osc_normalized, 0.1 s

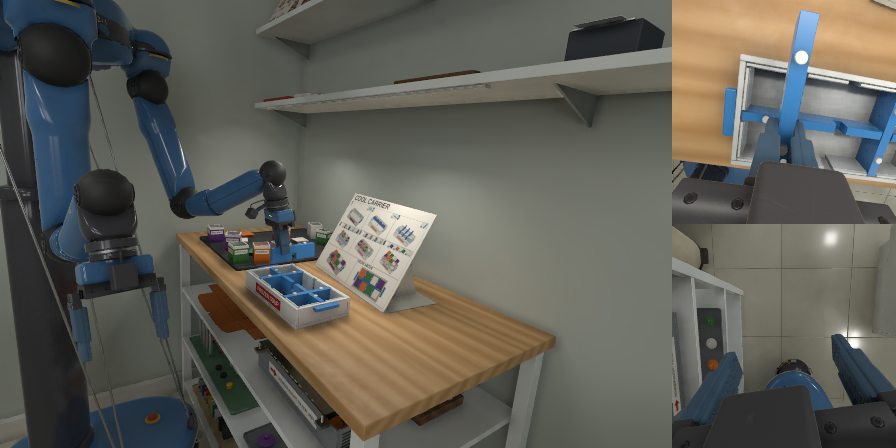R 309 -488 926, 20 -24 -95, -76 -65 0, 94. L 513 47 923, 16 6 -98, 50 -86 3, 13. Base. Camera 563 -1026 1232, 9 97 -20, 99 -8 6

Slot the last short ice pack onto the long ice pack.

[0.000, 0.000, 0.000, 0.000, 0.000, 0.000, -1.00, 0.016, -0.137, -0.011, 0.005, 0.024, 0.001, 1.00, 0.000, 0.000, 0.000]
